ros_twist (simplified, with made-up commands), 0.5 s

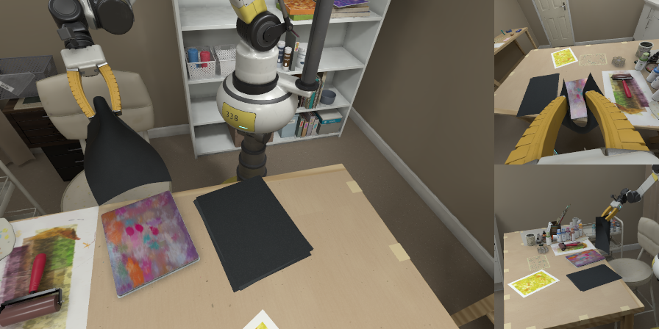R 586 -114 290, 41 68 -61, 86 -52 0, 37. Camera 890 438 685, -62 -33 -71, -50 86 4

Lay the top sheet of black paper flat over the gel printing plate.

twist: {linear: {x: 0.003, y: -0.015, z: -0.014}, angular: {x: 0.00, y: -0.01, z: -0.01}}
gripper: {position: 0.036}
